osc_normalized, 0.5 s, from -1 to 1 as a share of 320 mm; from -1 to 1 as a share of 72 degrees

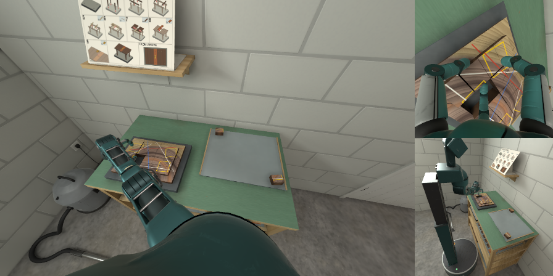R 462 541 81, 55 0 -84, 44 -85 28, 66, tips 0 -39 152, 39 23 153, -35 20 153. Base. Camera 106 15 733, 64 13 -76, 20 -98 0

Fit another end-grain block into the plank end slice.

[0.000, 0.000, 0.000, 0.000, 0.000, 0.000, -0.18, 0.000, -0.076, 0.004, 0.000, 0.000, 0.000, -0.059, 0.035, 0.008, 0.000, 0.000, 0.000]
